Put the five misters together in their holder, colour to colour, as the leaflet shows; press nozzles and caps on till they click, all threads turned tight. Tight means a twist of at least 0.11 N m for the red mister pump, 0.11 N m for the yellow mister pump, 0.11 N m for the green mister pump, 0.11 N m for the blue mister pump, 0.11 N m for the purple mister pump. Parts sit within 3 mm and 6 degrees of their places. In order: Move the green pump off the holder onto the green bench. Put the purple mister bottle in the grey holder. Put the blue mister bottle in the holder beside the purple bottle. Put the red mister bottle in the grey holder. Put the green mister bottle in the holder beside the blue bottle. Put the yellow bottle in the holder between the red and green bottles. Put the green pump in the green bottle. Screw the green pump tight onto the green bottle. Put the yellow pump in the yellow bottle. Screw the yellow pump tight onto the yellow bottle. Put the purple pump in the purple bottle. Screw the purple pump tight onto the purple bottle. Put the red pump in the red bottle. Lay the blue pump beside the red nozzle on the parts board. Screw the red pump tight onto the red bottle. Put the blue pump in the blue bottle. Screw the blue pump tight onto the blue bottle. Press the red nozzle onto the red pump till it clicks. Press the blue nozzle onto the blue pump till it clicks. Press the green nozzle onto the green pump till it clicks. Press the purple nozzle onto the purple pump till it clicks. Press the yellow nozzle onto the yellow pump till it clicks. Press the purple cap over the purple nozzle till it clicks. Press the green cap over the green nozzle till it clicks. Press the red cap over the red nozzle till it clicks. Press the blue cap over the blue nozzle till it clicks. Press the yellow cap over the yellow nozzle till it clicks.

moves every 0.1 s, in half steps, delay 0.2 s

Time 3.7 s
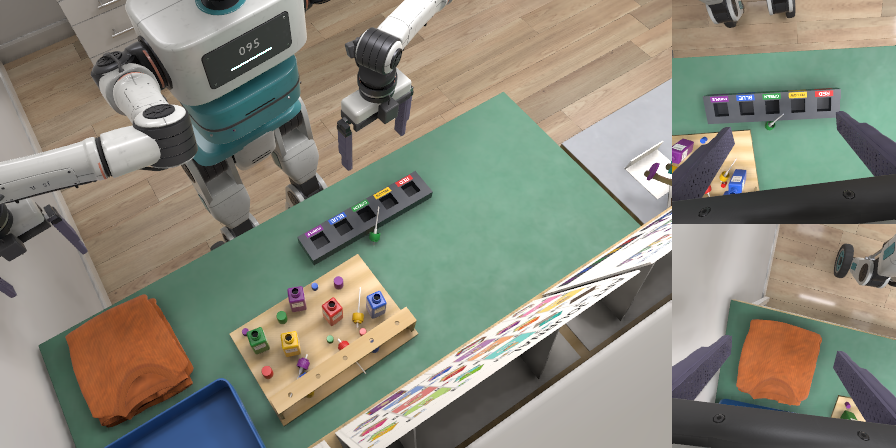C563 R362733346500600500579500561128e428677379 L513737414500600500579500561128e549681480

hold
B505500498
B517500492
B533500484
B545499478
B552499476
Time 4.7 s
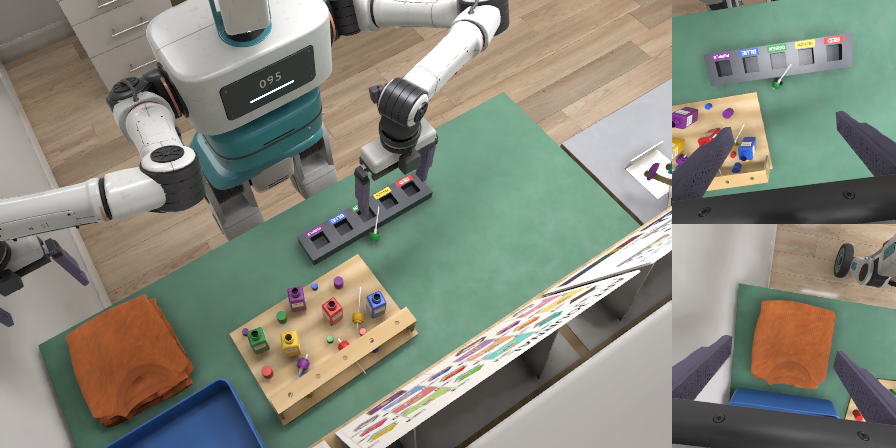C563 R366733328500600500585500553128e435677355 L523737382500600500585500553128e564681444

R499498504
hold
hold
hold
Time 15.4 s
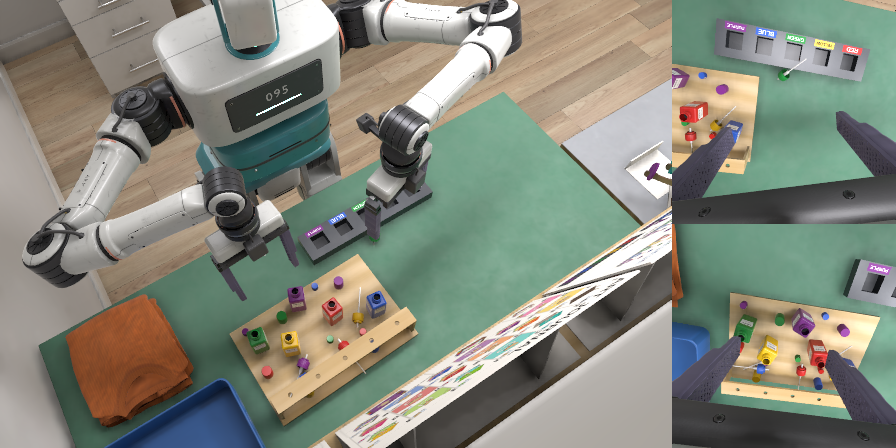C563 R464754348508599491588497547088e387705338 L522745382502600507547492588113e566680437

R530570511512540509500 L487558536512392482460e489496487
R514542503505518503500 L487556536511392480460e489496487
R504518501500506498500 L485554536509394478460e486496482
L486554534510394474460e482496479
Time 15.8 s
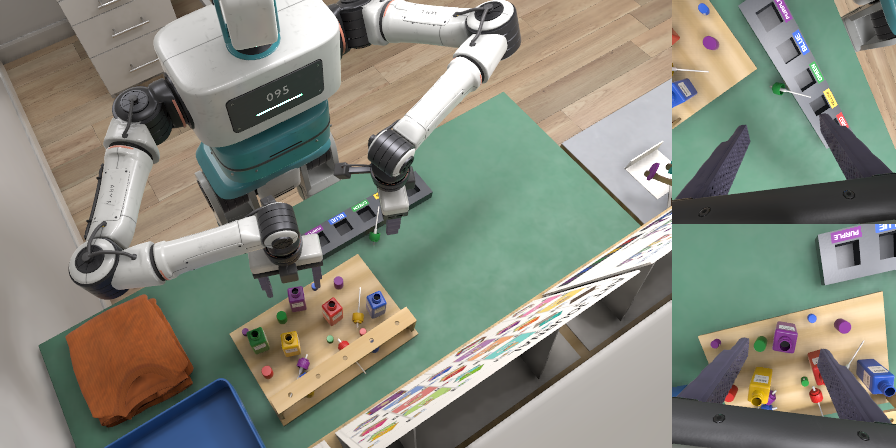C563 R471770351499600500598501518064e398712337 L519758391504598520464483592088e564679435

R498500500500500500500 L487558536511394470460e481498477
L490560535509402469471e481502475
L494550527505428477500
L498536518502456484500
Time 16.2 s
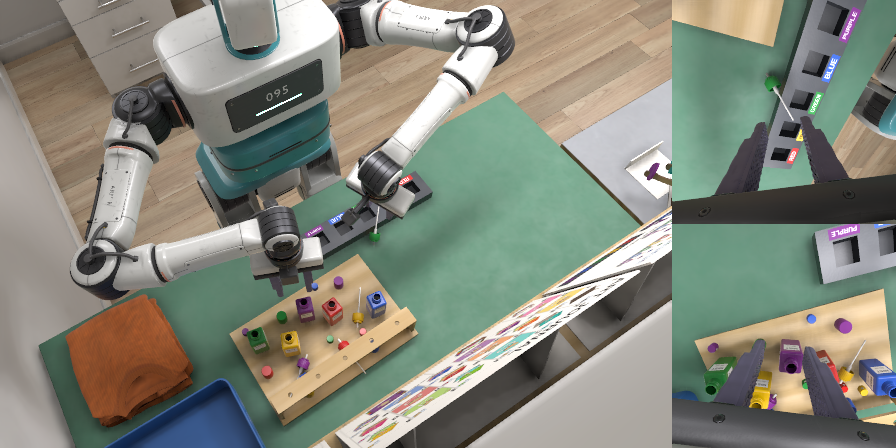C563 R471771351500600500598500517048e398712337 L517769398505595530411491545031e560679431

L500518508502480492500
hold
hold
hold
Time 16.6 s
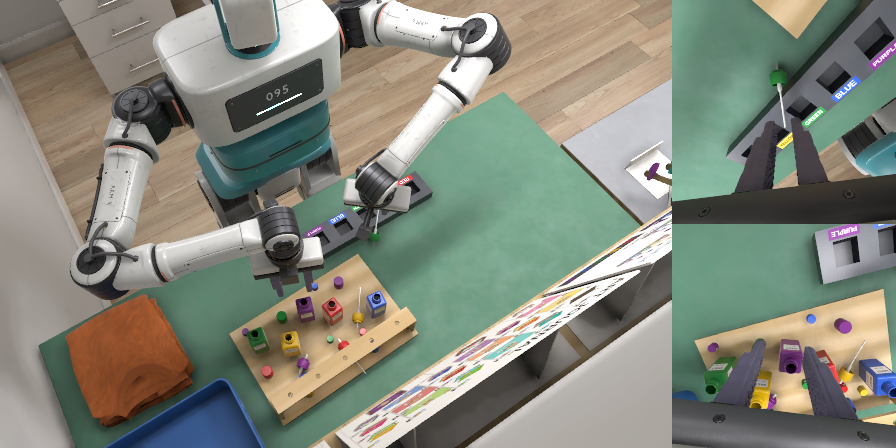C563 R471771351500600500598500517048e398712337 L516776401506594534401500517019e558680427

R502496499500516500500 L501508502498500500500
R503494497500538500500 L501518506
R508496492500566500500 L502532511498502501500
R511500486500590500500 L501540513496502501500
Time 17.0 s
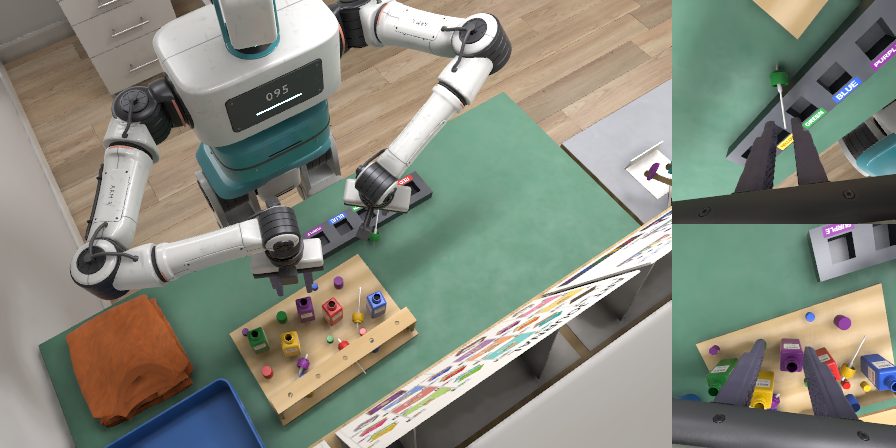C563 R472770350500600500600500504048e398712337 L516778401506594533401500517019e559681427

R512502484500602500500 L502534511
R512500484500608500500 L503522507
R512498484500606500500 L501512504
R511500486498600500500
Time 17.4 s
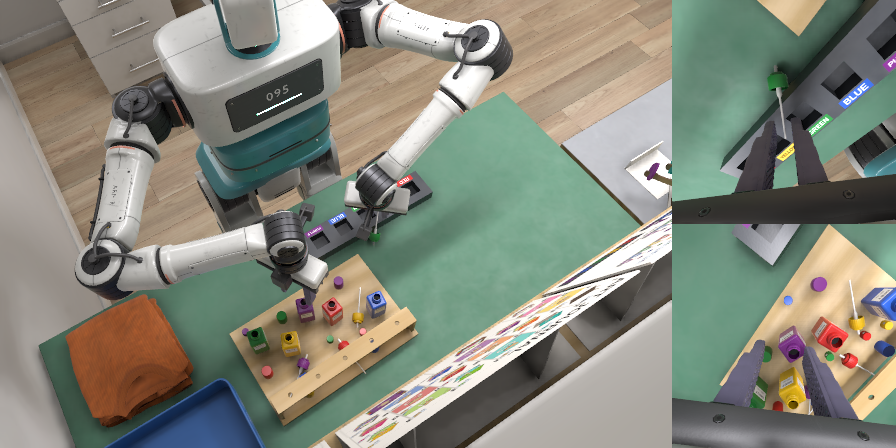C563 R474770347499600500575501434048e401712337 L517785404506595532402500518019e560684427

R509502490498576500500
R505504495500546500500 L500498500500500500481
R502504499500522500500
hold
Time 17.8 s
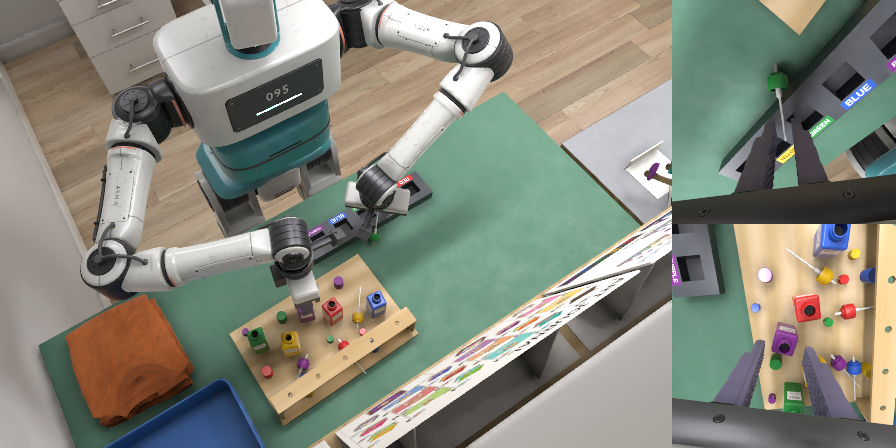C563 R476770345499600500526500404048e402713337 L517786404506595532402500518019e560684427

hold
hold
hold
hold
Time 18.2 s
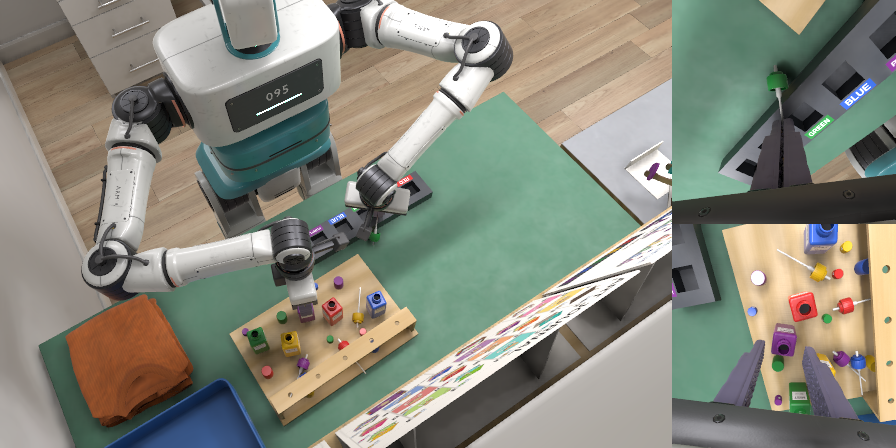C563 R476771345499600500524500403048e402713337 L517785404506595532402500518001e560684427

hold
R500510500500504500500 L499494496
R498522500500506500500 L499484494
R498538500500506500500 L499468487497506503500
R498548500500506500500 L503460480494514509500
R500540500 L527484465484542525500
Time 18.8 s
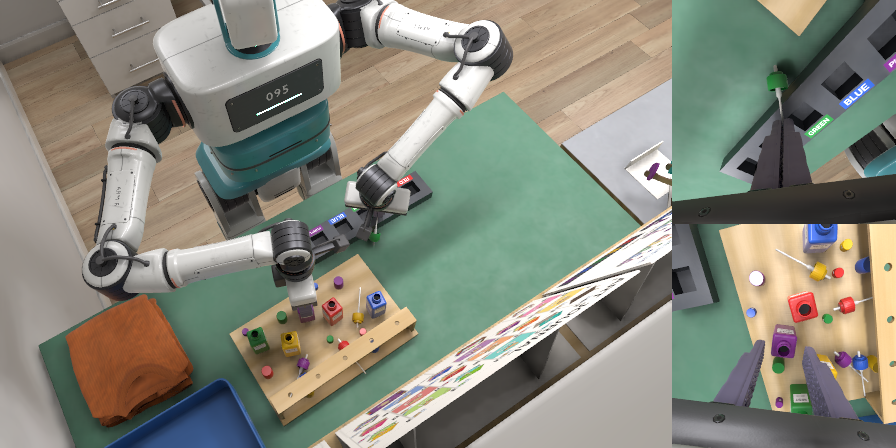C563 R476774345499600500521500402048e402715337 L517783403506595531402500519001e560682428

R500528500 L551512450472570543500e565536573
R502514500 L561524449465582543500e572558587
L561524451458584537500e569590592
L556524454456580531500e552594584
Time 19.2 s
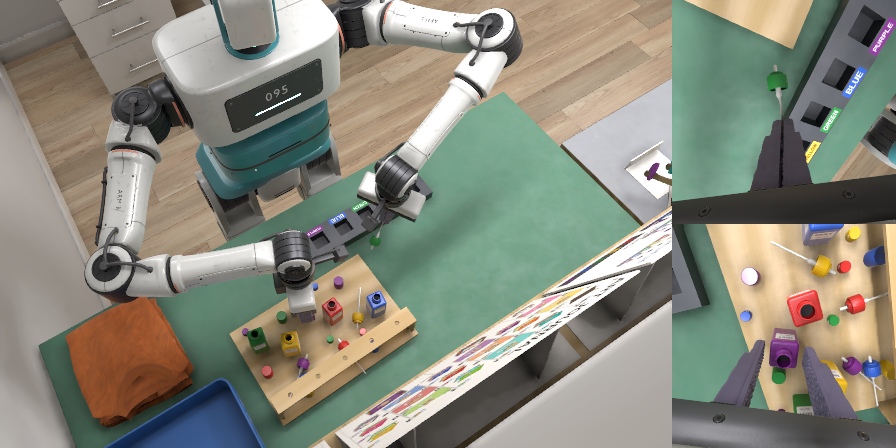C563 R476782345499600500519500402048e402718337 L524781394492598516418485556001e572689442

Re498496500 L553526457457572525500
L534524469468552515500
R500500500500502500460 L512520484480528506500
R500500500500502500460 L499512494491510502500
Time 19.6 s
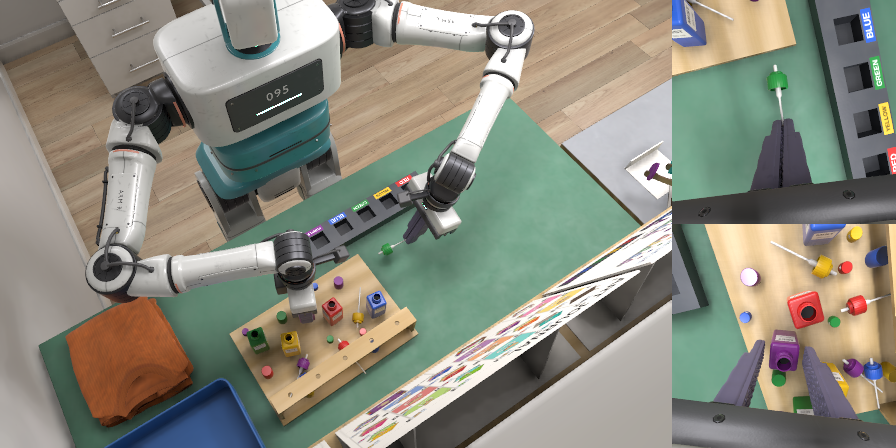C563 R476782345499600500519500402048e402718337 L536786384473596495465495593001e580705457

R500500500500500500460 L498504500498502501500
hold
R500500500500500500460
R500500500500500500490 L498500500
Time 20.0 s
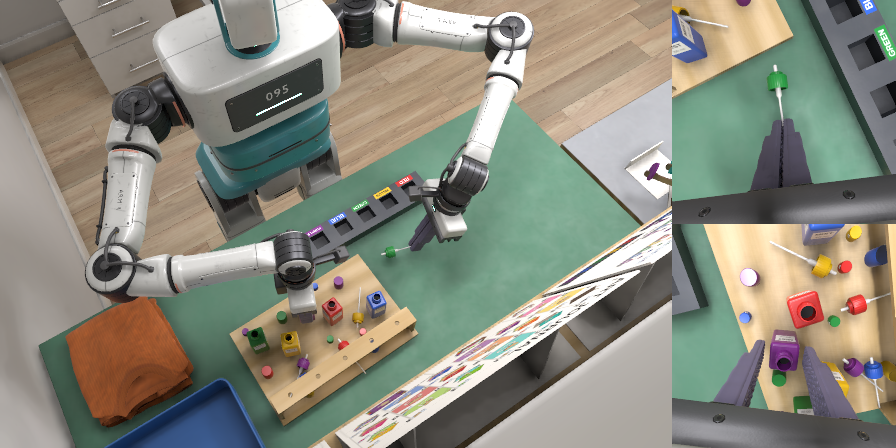C563 R476782345499600500518500402034e402718337 L537789383471595491473500596001e581706458

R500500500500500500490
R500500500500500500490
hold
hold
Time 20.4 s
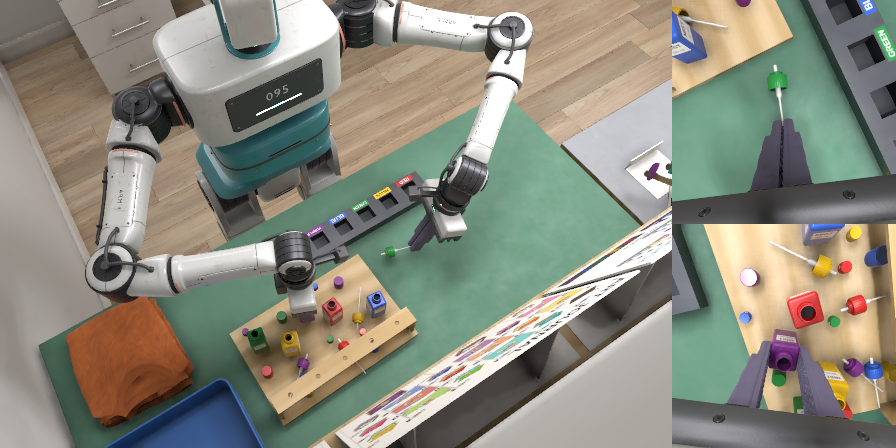C563 R476782345499600500518500402033e402718337 L536789383471595491473500596001e581706458

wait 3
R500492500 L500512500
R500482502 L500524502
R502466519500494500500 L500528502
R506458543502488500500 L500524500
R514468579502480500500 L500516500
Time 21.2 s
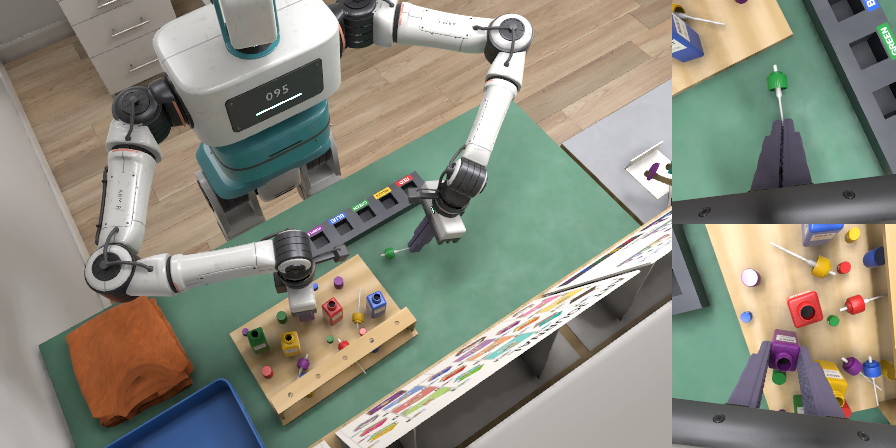C563 R476779345499600500519500402033e402716337 L536792383471595492473500596001e580708457

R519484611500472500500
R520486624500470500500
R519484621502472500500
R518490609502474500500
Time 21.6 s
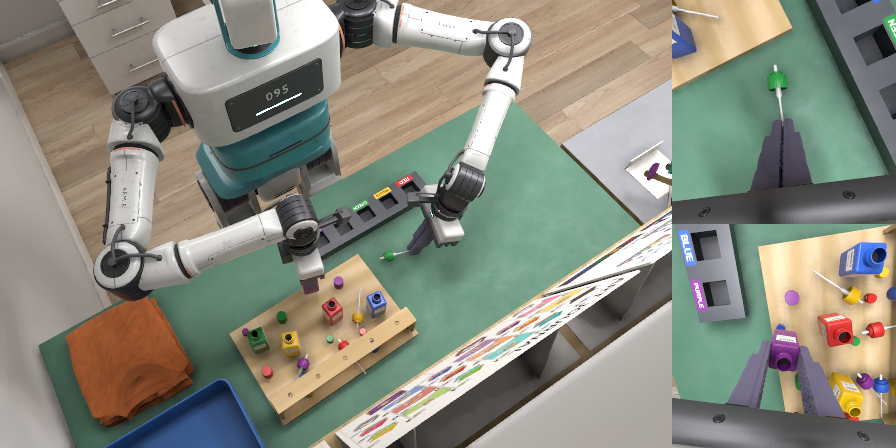C563 R479774362500600500533500406033e408715337 L536795383470595491473500596001e580709457

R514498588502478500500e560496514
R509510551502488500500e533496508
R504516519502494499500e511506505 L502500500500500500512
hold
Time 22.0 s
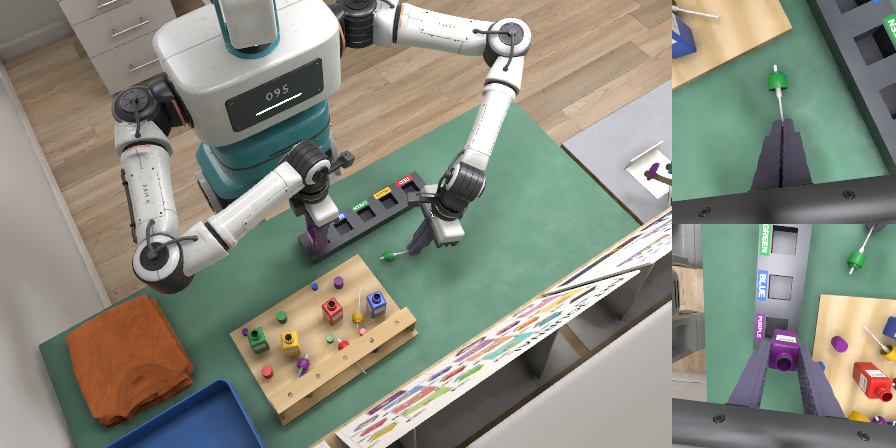C563 R483772387499600500552500414033e425713340 L536795383470595491473500596001e580709457

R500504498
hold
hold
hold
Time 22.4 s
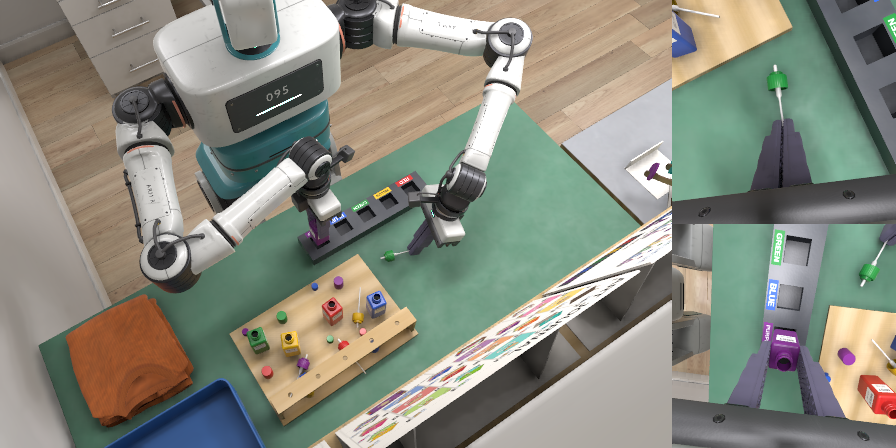C563 R483774388500600501553501415033e425715340 L536795383470595491473500596011e581709457

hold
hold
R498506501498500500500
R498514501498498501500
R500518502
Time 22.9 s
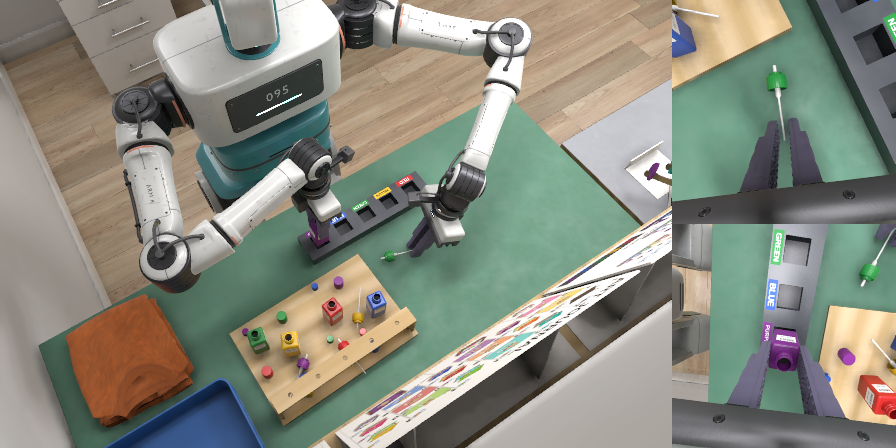C563 R483774388500600500553500415033e425715340 L536795383470595491473500596013e580709457

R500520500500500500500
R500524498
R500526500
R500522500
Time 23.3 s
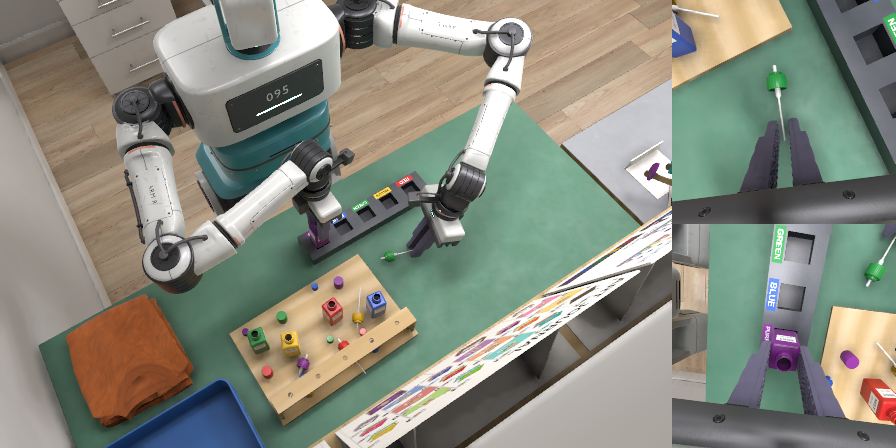C563 R483778388499600499554500416033e425717341 L536795383470595491473500596013e580709457

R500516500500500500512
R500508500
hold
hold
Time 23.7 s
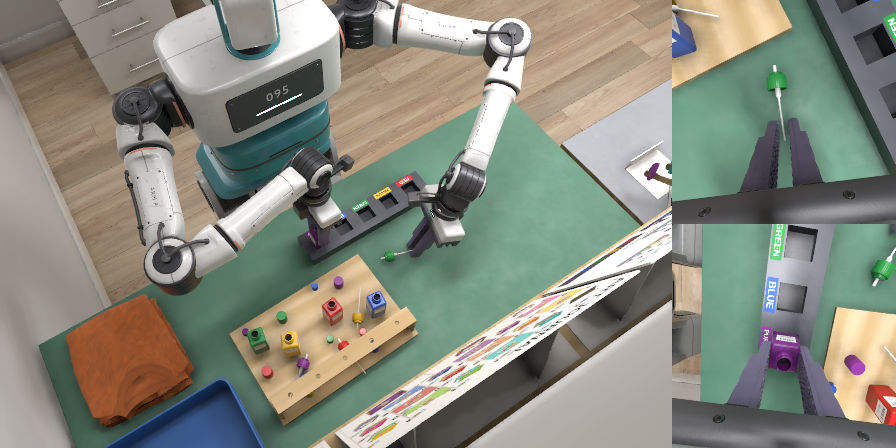C563 R483782388499600499554500416033e425719341 L536795383470595491473500596013e580709457

hold
hold
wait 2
R500490500 L500486500
R500476500 L500468498
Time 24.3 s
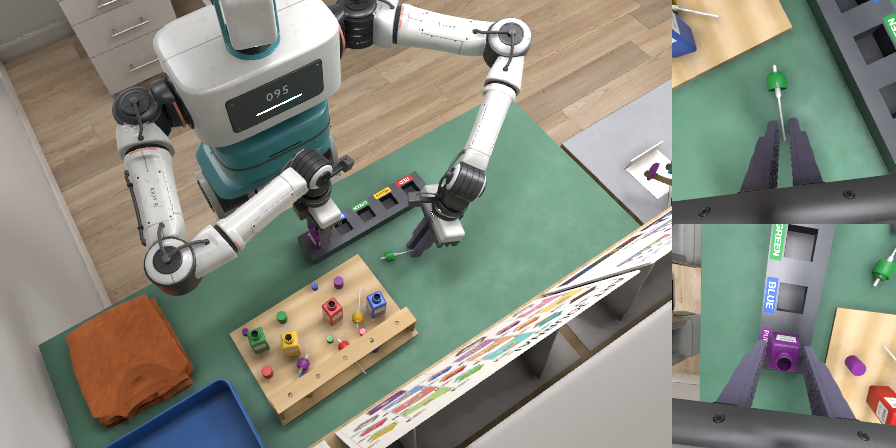C563 R483783388499600499554500416045e425719341 L536795383470595491473500596013e580709457

R502456499 L507444497500494498500
R506442493500500500503 L515422497503486495500
R527438465500504500500 L530402493504476493500e499450512
R550444436500508500500 L546392488504468491500e497442514
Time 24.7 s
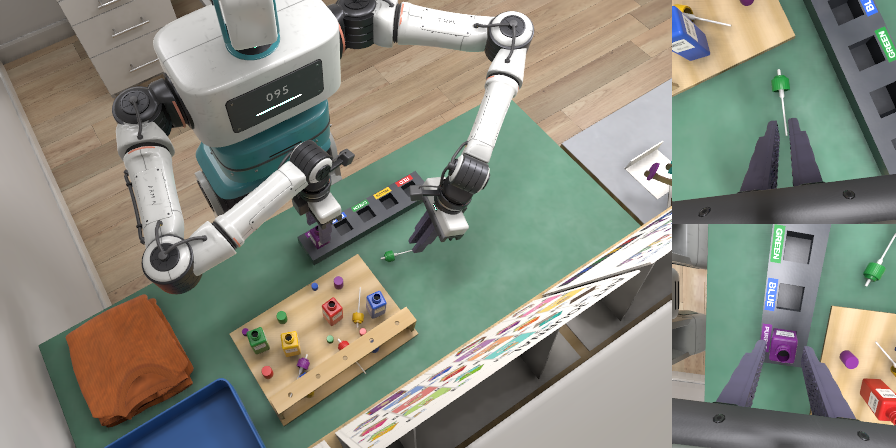C563 R483774387500600499554499416045e425714340 L538783383473596491468500595013e581704459

R567462415500508500500 L552390490506466491500
R574480404500508500500 L545398492506468493500
R577490399500510500500 L529438492503476495500
R579496399498510500500 L514482493501486496500
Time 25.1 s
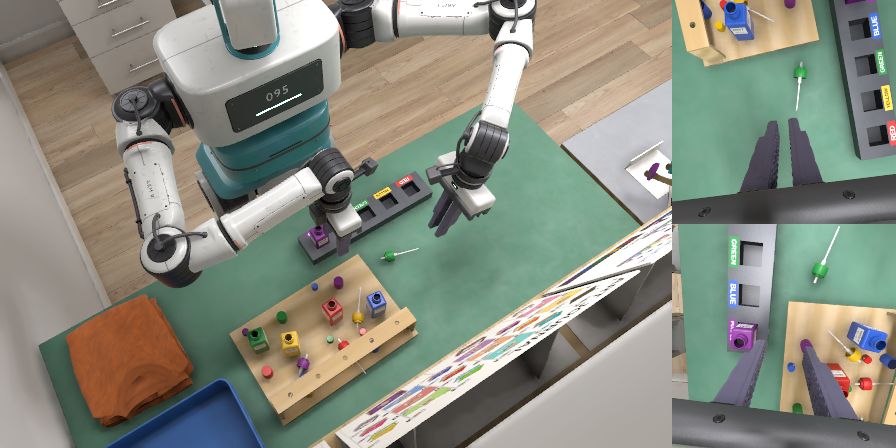C563 R495765372499600500549500413048e427709341 L547761381480597488448500585013e580695461

R573514408499508498500 L505502495
R559530422499506498500
R534534452497504497500
R514528483497502497500
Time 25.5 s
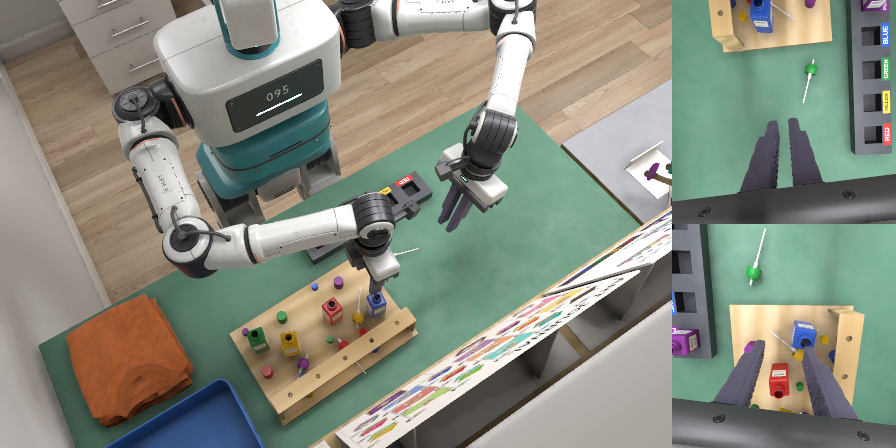C563 R512767350499600501543502410048e438708346 L550756380484598487440501580013e579692461

R503518497
L500500500
hold
hold
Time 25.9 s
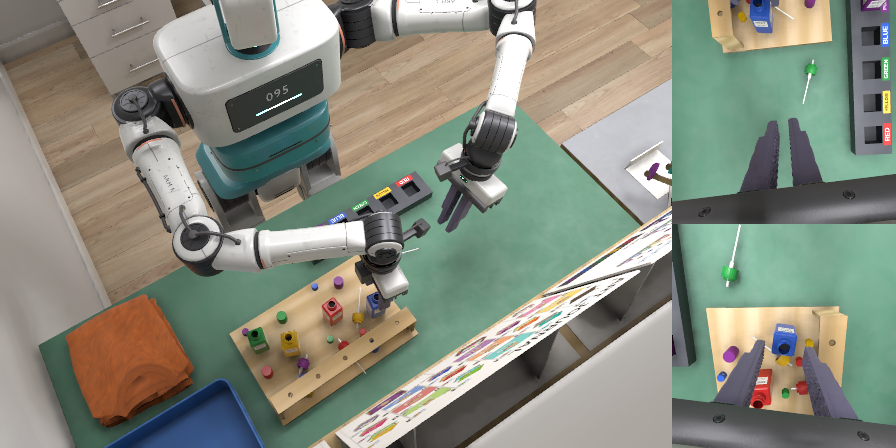C563 R514771347500600500542500409048e439710346 L550756380484598487440501580013e579692461

R500510500
R502524500500502502500
R500538500500504502500
R500546500
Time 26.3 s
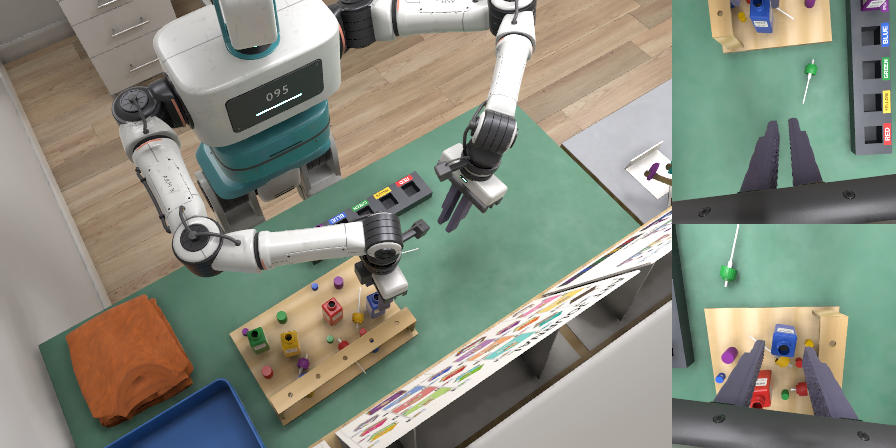C563 R514773347499600500541500409048e439711346 L550756380484598487440501580013e579692461

R500542498
R500530500498500500460
R502514500498500500460
R500504500500500500460
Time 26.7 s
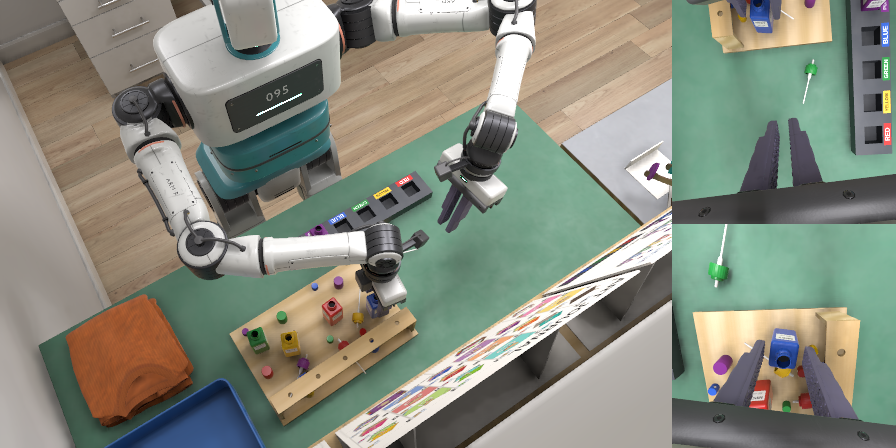C563 R514782347499600499540500408048e439715347 L550756380484598487440501580013e579692461

hold
R500498500500500500467
hold
R500498500
R500488500
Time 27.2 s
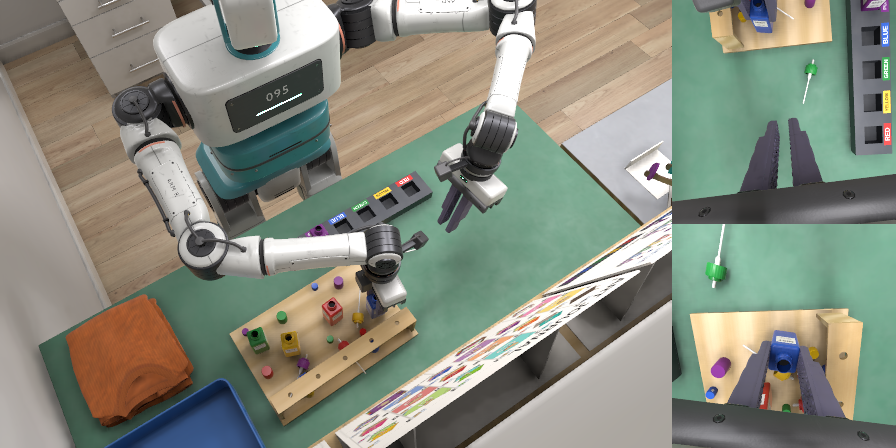C563 R514782347499600499540500408032e439716347 L550756380484598487440501580013e579692461

R497474505
R488464534500498500500
R476462566500494500500
R465474595500492500500
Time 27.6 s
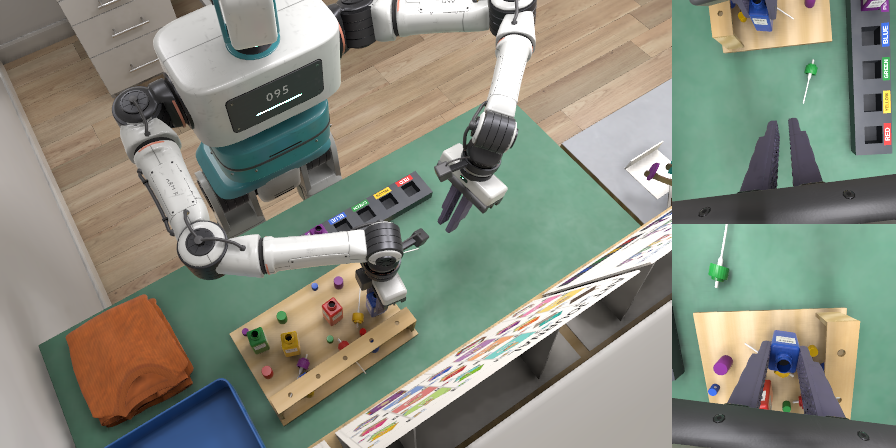C563 R514778349499600499540499408032e438713346 L550756380484598487440501580013e579692461

R459488612502490500500
R456490619503490503500
R458486619503490503500 L500498500500500500535
R458486618502490500500 L493492496
